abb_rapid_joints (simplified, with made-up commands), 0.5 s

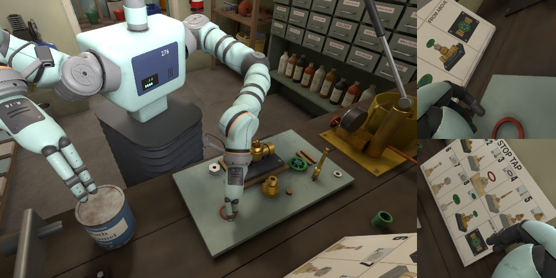R joints 40 137 -25 116 139 -58 32, 393 -407 294, 0 0 -100, 100 0 0, 81, tips 13 -10 103, 18 89 104, 3 90 105. L joints 89 11 -72 66 85 -63 40, 520 -177 49, -1 0 -100, -59 81 1, 32, tips 13 -8 94, 13 -70 96, 5 -36 58. Torso joints 259. Base. Camera 679 -439 533, -49 58 -66, 77 63 -2
T_ROB_R: MoveAbsJ [39.6,137.0,-25.4,116.4,139.5,-57.9,31.8], v10, fine, tool0;
T_ROB_R: g_MoveTo 80.6;
T_ROB_R: Set_thumb [12.6,-10.3,103.3];
T_ROB_R: Set_index [17.8,89.0,104.3];
T_ROB_R: Set_middle [3.4,89.6,105.3];
T_ROB_L: MoveAbsJ [89.5,10.6,-71.9,65.9,85.0,-62.5,40.1], v10, fine, tool0;
T_ROB_L: g_MoveTo 32.2;
T_ROB_L: Set_thumb [13.2,-8.4,94.3];
T_ROB_L: Set_index [12.9,-69.9,95.6];
T_ROB_L: Set_middle [5.4,-36.5,58.3];
Set_torso [259.3];
Set_base [0.0,0.0,0.0];

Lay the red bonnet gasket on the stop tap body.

T_ROB_R: MoveAbsJ [39.6,136.9,-25.4,116.4,139.5,-57.9,31.7], v10, fine, tool0;
T_ROB_L: MoveAbsJ [89.1,9.8,-72.2,65.1,83.8,-61.6,40.0], v20, fine, tool0;
T_ROB_L: Set_thumb [13.1,-8.6,94.0];
T_ROB_L: Set_index [12.9,-69.8,95.5];
T_ROB_L: Set_middle [5.4,-36.5,58.0];
Set_base [0.1,0.1,0.0];
